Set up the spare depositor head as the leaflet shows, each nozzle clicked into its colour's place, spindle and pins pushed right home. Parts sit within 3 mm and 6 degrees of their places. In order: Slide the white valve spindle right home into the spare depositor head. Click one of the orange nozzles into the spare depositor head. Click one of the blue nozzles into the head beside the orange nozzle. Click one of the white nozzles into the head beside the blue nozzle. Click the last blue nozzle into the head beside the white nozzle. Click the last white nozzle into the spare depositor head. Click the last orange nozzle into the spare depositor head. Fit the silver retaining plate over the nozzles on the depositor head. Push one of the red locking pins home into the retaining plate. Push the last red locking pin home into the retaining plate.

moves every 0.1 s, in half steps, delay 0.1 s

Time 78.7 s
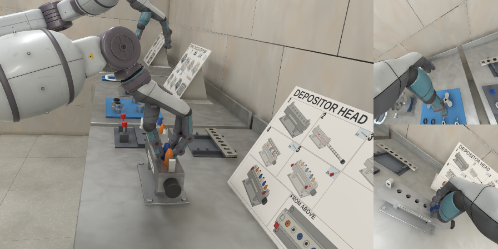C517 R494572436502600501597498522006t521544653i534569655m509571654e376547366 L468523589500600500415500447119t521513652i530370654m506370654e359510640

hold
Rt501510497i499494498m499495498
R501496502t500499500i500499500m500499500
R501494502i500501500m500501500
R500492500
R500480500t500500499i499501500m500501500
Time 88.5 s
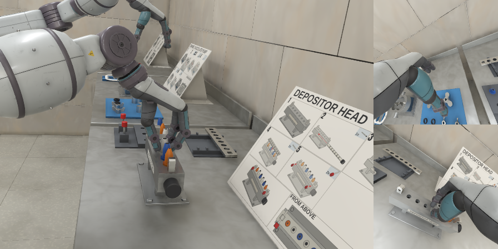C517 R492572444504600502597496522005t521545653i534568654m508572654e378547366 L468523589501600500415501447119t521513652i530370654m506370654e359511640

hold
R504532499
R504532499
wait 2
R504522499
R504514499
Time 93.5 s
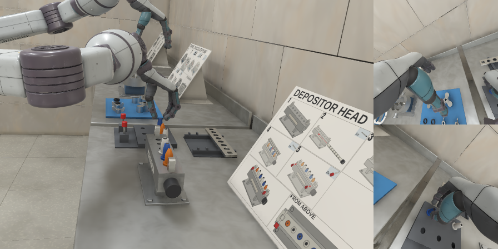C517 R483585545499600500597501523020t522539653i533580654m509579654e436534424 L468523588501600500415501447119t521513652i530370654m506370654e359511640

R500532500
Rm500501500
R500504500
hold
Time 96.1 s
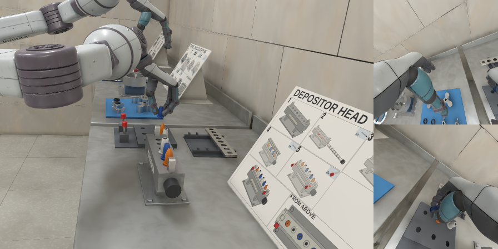C517 R484574540500600500597500523008t522541653i533571654m509570655e432530418 L468523589500600500415500447119t521513652i530370654m506370654e359511639

R506468402t500508498m500494498
R508478401m500495498
R509482400e450516427
R506482399e448520431
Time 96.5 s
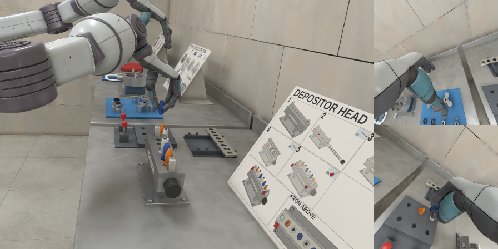C517 R485567519500600500597500523008t522541653i533571654m509570655e422532402 L468523588501600500415501447119t521513652i530370654m506370654e359511639

R506482399
R506482399m499495497
R508482398t500509497m499494497
R509482400t500510497i499496498
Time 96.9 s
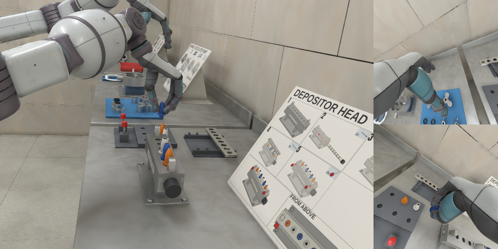C517 R487563497500600500597500523008t522541653i533571654m509569654e409535388 L468523589500600500415500447119t521513652i530370654m506370654e359511640

R508482401i499495498
R508482401t500512497m500493497
R508482398
R508482398
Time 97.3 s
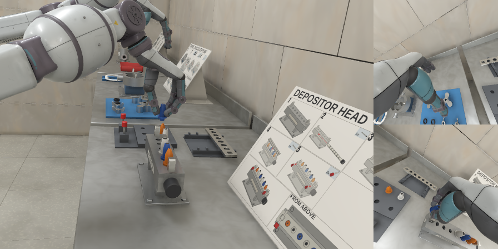C517 R489559475499600500597500523008t522542653i533571654m509569654e398539378 L468523589500600500415500447119t521513652i530370654m506370654e359511640

R506490402
R507500411
R505526435e460512475
R504546460e469508481
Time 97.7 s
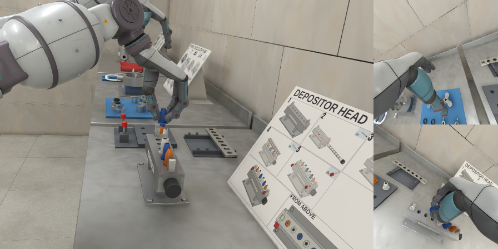C517 R490558455499600500597500523008t522542653i533571654m509569654e388543372 L468523588500600500415501447119t521513652i530370654m506370654e359511640

R503546483e481506487
R500534497e490506493
R500516500e496502495
R500504500e497500500
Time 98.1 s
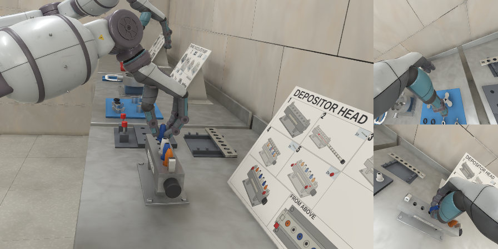C517 R491567452499600500597501523008t522542653i533571654m509569654e385544370 L468523589500600500415500447119t521513652i530370654m506370654e359511640

hold
hold
R501510502t500514496i499494498m499492496
R503518500497500500500t501518494i499492497m499490495
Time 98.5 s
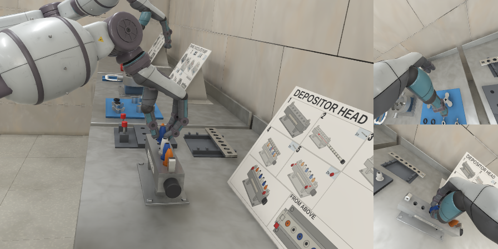C517 R491567452499600500597501523008t522542653i533571654m509569654e385544370 L468523588500600500415501447119t521513652i530370654m506370654e359511639

R502520499
R500520500t501519494i498491497m499489495
R500522500
R500526500
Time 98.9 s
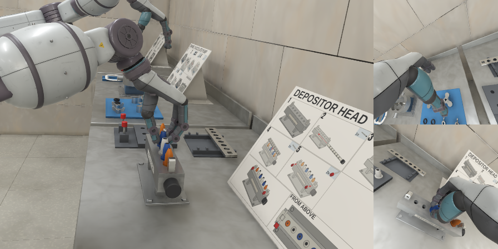C517 R491570452500600499597500523007t522542653i534570654m509569654e384545370 L468523589501600500415501447119t521513652i530370654m506370654e359511639

R501532502
R501538502
Rt502519494m499491496
R502532499
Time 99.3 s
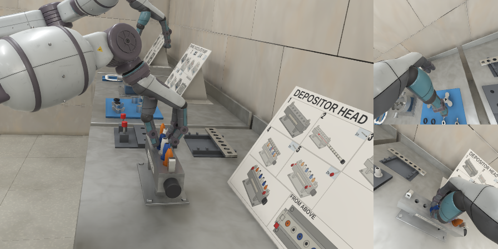C517 R491572452501600499597499523006t522542653i533570654m509569654e384545369 L468523589501600500415501447119t521513652i530370654m506370654e359511639

hold
hold
R502520499
R502512499
R503504500
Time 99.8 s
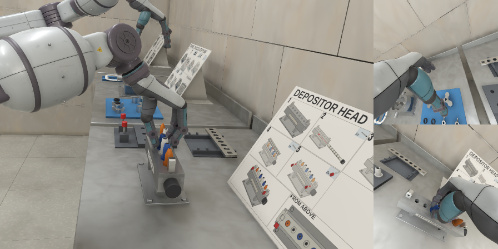C517 R491572452500600499597500523006t522542653i533570654m509569654e384545369 L468523589501600500415501447119t521513652i530370654m506370654e359511640

R501498502
R500496500
hold
Rt501514496i499494498m500493497
Rt501515495i499493498m500492497
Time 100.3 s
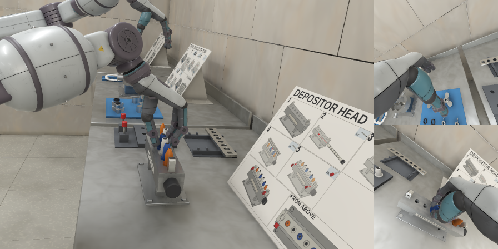C517 R491572452500600499597501523007t522542653i534570654m509569654e384545369 L468523588500600500415501447119t521513652i530370654m506370654e359511640

Rt501512496i499494498m500494497
Rt500504499i499498499m499498499
R501496502t499500500i499500500m499500500
R500494500i500501500m500501500
R500492500t500500499i500501500m500501500
R500480500t500500499i500501499m500501499
R500464503t500498499i500503499m500503499
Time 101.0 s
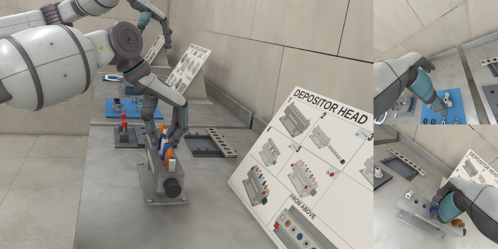C517 R491571452500600499597501523011t521540653i534572655m509571655e385545370 L468523588500600500415500447119t521513652i530370654m506370654e359511640

R498446511t500494500i500508500m500510500
R500440527i500509501m500510501
R500464559t500496501
R500494589
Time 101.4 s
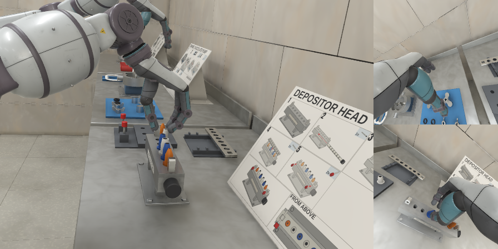C517 R491559456500600499597500523024t521535653i533580654m509579654e391542373 L468523588500600500415501447119t521513652i530370654m506370654e359511639

R499512604
R498516607t500501500
R500516606
R499516604502500499500e559486548 Le501500502
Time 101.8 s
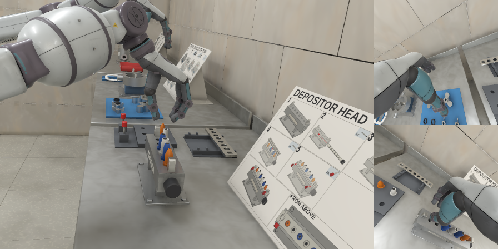C517 R491562478499600498597501523026t521534653i533581655m509581655e403537382 L468523589500600500415500447119t521513652i530370654m506370654e359511639

R497516606
R498520610
R500518609
R500522599502502499500
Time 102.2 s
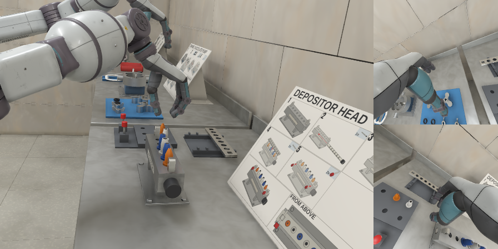C517 R490565501500600499597500522026t521535653i533581655m509581655e416534395 L468523588500600500415501447119t521513652i530370654m506370654e359511639

R499536577
R499548550
R499546523
R500534507e501512502
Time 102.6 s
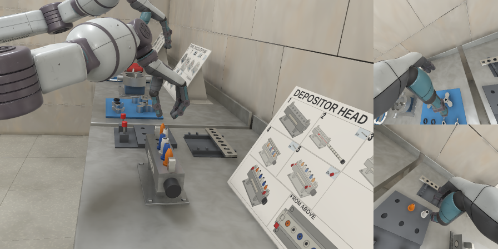C517 R490574516500600499598500522026t521535653i533581655m509581655e422533402 L468523589500600500415500447119t521513652i530370654m506370654e359511640

R500518500e496514498 Le497492500
hold
hold
hold
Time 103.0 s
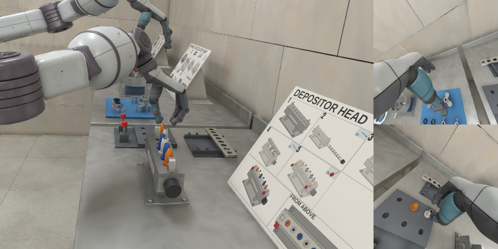C517 R490577516500600500598500522026t521535653i533581655m509581655e422535402 L468523588500600500415501447119t521513652i530370654m506370654e359510639

R500516500t500501500i500499500m500499500
R500532500t500504499i500498499m500498499
R500544500501498502500t500501500i500499500m500499500
R500548500
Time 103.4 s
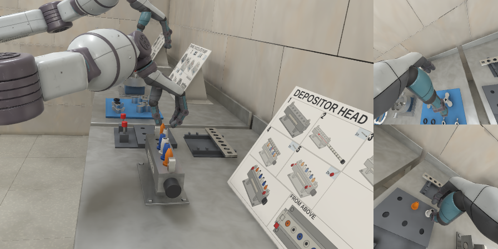C517 R490581516500600500598500522023t521537653i533580654m509580654e422536402 L468523589500600500415501447119t521513652i530370654m506370654e359510640

R500542500
R500532500
R500518500
hold
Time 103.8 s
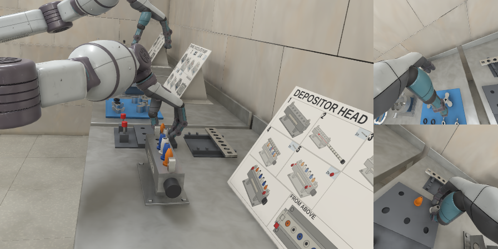C517 R490589516499600500597501523024t521536653i533580655m509580655e422537401 L468523589500600500415501447119t521513652i530370654m506370654e359510640

hold
Rt500502500i500498500m500498500
Rt500505500i500495500m500495500
Ri500495500
Rt500505500i500495500m500495500
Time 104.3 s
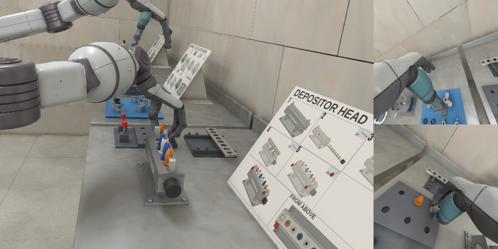C517 R490590516500600500597500523016t521540653i533576655m509576655e422537401 L468523589500600500415501447119t521513652i530370654m506370654e359510640

Rt500505500i500495500m500495500
Ri500495500m500495500
Rt500499500i500494500m500494500
Rt500503499i500498499m500498499
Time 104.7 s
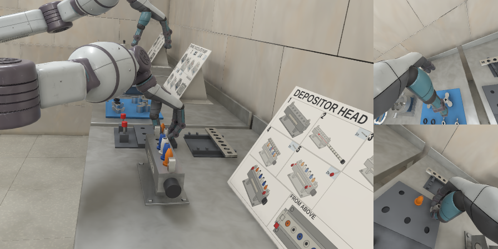C517 R490589516500600500597500523010t521541654i534572655m509572655e422537401 L468523589500600500415501447119t521513652i530370654m506370654e359510640

Rt501509497i500497498m500497498
Rt501516496i499497498m500497497
R500498500t501516495i499495498m500495497
R500490500t501513496m500494497
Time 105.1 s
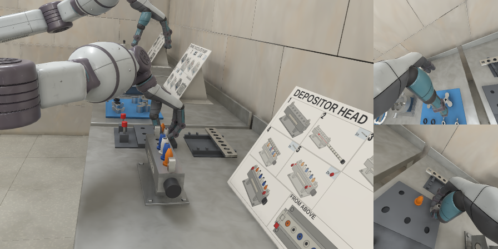C517 R490589516500600500597500523008t521544653i534572654m509572655e422537401 L468523589500600500415500447119t521513652i530370654m506370654e359510640

R500478500
R500462497
R500448493
R498432474e486490488
